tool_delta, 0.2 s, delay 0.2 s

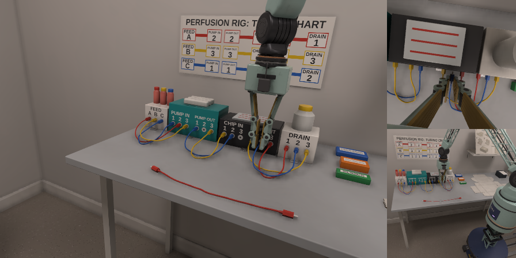R 228 287 762, 0 100 0, 89 0 -45, 11. Base. Camera 343, 2 32 95, 100 -6 0

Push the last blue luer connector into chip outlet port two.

R504500501500500500489
